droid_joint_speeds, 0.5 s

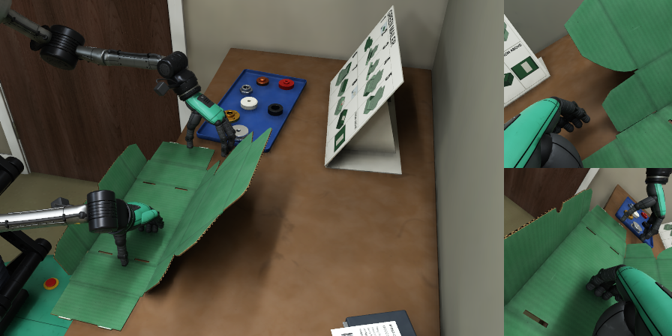R joints 50 21 -47 62 79 -72 -70, 538 -78 796, 0 1 -100, 2 100 1, 82, tips 16 -4 124, 21 94 125, 3 93 124, -12 95 122, -28 96 107. L joints 34 30 -21 78 43 -60 9, 604 244 824, -3 -21 -98, -100 9 1, 79, tips 15 0 124, 21 -94 126, 4 -94 125, -12 -94 121, -28 -96 107. Torso joints 288. Base. Camera 966 -794 1656, -18 75 -64, 97 23 0

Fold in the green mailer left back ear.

[0.00, 0.00, 0.00, -0.01, 0.00, 0.00, 0.00, 0.17, 0.000, 0.000, 0.000, 0.000, 0.000, 0.000, 0.000, 0.000, 0.000, 0.000, 0.000, 0.000, 0.000, 0.000, 0.000, -0.23, -0.04, -0.07, 0.47, -0.38, -0.13, 0.47, 0.17, 0.000, 0.000, 0.000, 0.000, 0.000, 0.000, 0.000, 0.000, 0.000, 0.000, 0.000, 0.000, 0.000, 0.000, 0.000, 0.000, 0.000, 0.000, 0.000]
